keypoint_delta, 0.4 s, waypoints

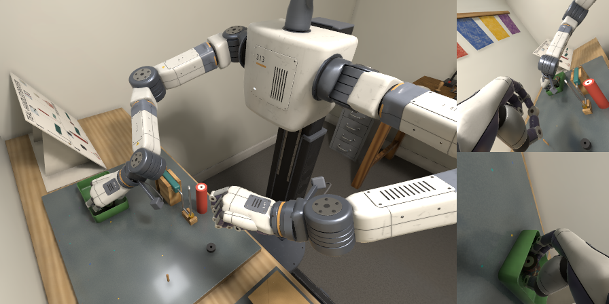R -342 605 514, -40 79 47, -76 0 -65, 26, tips 15 27 124, 24 66 125, 6 68 125, -10 43 56, -22 42 51. L 4 439 335, -47 86 22, 78 52 -36, 5, tips 17 -33 107, 18 -61 107, 6 -45 63, -10 -43 56, -22 -42 51. Base. Camera 647, 2 62 79, 100 -4 0

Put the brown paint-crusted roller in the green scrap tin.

R499500500509501507493501496t500494500i500506500m500506500r500500501l501499501 L499499500497499502505504499t501495498i501506497m500500500r500500500l500500500 B500499500
